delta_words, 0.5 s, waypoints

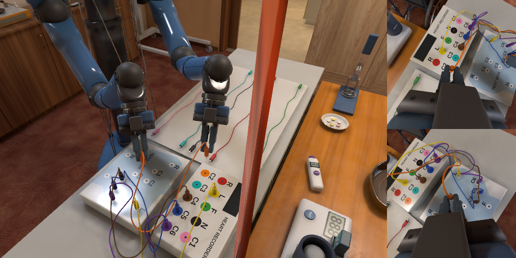R -152 535 497, 12 82 -56, -98 0 -21, 12. L 32 525 517, -14 82 -56, -97 0 24, 12. Base. Camera 677, -1 66 75, 100 1 0

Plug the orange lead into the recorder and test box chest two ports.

R right 1 down 17 tipaway 0 close 12 L down 17 close 12 B500500500
